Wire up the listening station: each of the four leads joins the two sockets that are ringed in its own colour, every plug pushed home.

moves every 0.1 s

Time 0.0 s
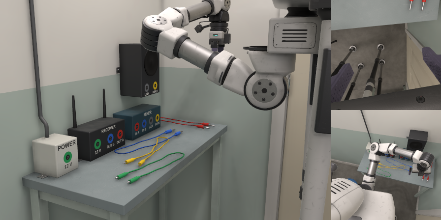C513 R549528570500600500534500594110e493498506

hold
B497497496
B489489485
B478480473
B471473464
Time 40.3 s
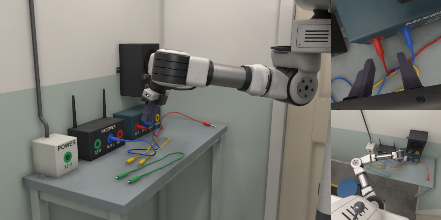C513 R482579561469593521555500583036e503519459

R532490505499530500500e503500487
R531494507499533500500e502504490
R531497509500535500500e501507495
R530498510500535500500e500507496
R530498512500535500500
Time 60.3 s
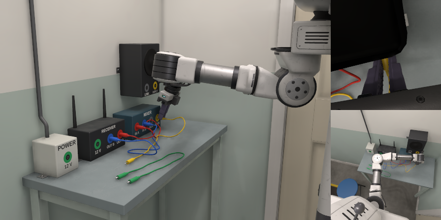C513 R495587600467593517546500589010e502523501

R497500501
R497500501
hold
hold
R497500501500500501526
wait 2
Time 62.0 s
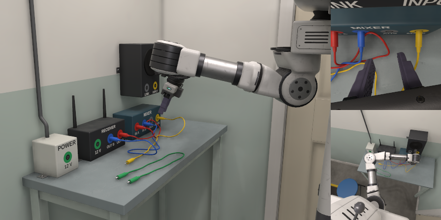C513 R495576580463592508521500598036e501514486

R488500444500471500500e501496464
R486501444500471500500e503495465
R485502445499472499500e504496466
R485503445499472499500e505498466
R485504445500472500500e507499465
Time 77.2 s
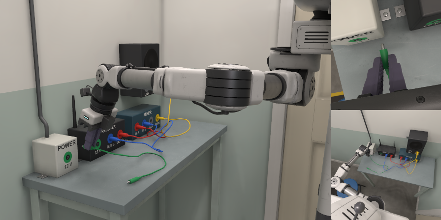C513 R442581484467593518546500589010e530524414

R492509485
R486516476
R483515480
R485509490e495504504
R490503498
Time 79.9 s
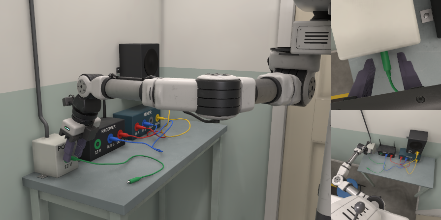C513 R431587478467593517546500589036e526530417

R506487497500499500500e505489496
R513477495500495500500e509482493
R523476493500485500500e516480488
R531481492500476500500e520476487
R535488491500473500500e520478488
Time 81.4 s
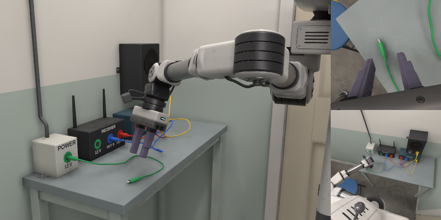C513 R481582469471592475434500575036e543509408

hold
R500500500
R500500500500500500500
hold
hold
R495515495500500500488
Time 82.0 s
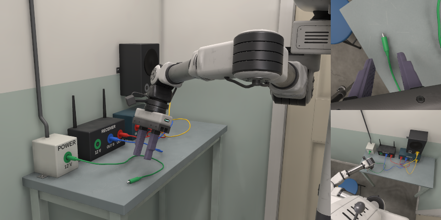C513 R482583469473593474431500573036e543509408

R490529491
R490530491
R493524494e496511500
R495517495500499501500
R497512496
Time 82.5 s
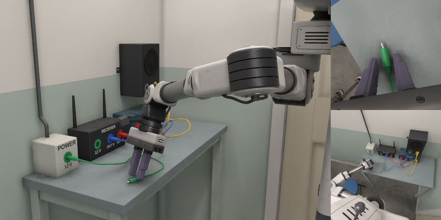C513 R478597465473592473430500572024e541516408

R498507498
R499503499
R499501500
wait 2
R500500500500500500476
hold
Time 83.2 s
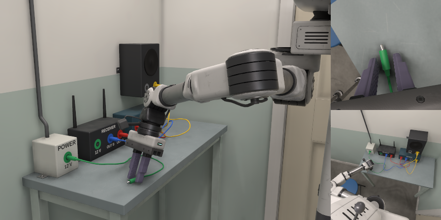C513 R478598465473592473430500572024e540518407

hold
hold
hold
hold
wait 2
R498487501500505500500
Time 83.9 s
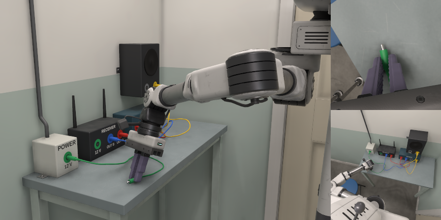C513 R478598465473592474431500572011e540518407

R495474503500511500500
R491470506500517500500
R486472510500523500500e507486500
R480476514500526499500e503490500
R477479516501526499500e498495503
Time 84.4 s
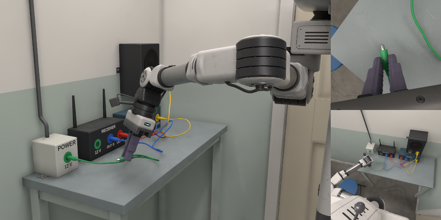C513 R470583470465593486463501593011e544511407

R475484518501526500500e494499504
R474487519500527500500e491504504
R473490520500527500500e487505507
R473493521500527500500
R474495522500526500500
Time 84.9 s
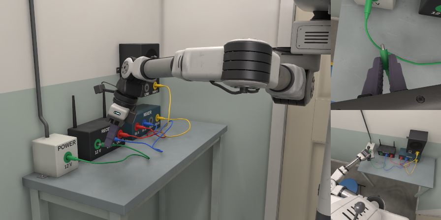C513 R457577479463593503508500600011e538513410

R474497523500526500500
R476501524500525500500
R479504523500522500500e481512513
R488504515500513500500e488506509
Re497500503
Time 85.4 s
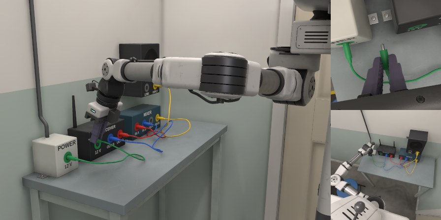C513 R446578491468593517546500589011e528519417

hold
hold
hold
hold
R506508513
R512516527
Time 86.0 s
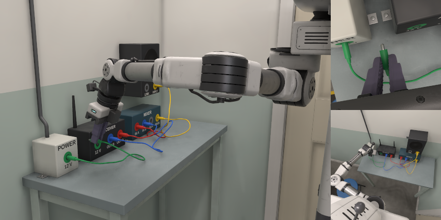C513 R447579492468593517546500589011e528519417

R513519531500501500500
R510516527e489504510
R504511521e490501510
R500507515
R497504509
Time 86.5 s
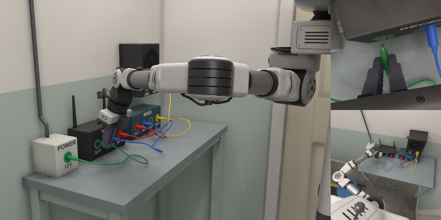C513 R451587506468593517547500589011e522522423

R495501505
R494499503
R493499503
R492499504501500501500
R491500505501500502500
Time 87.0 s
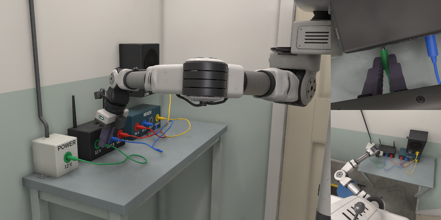C513 R448587507468593517546500589011e520523425

R488500506501500503500
R488500506501500503500
R489499505
hold
R493499503
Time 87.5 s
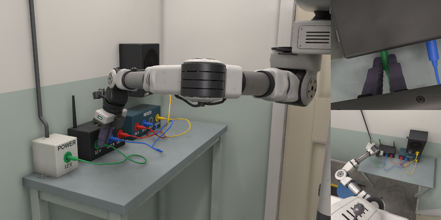C513 R447587508469594516546500589011e519523426

R497499501501500502500
R498499501
hold
hold
R497499501501500501525
hold
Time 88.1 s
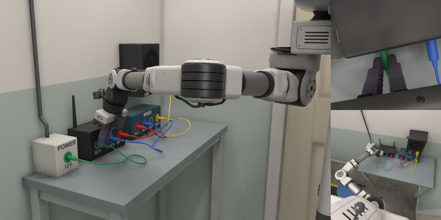C513 R447587508468593517546500589011e519523426

hold
hold
hold
hold
R504493498
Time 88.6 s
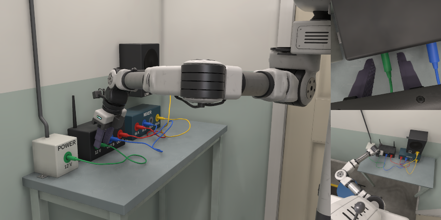C513 R447587508467593517546500589036e519523426

R509482496e507488494
R519473490e515481487
R533469482e526480477
R545473476e536481470
R552481473e543487466
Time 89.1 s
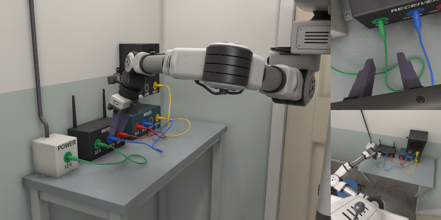C513 R460574501467593517546500589036e530515416

R552489473e544491469
R546495477e541494474
R532498484
R515499492
hold
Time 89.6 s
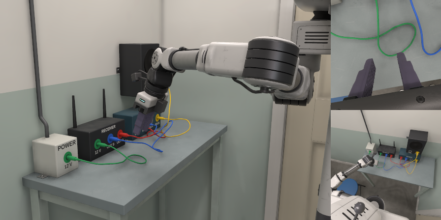C513 R480570491467593517546500589036e548512405

hold
hold
hold
hold
hold
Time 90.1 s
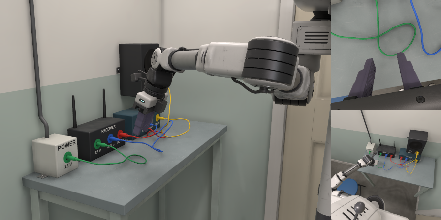C513 R480570491467593517546500589036e547512405

hold
hold
hold
hold
hold
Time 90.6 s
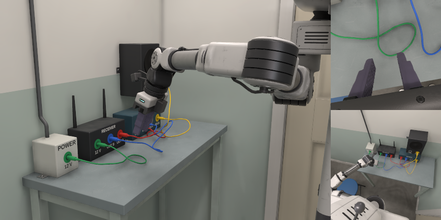C513 R480570491467593517546500589036e547512405

done
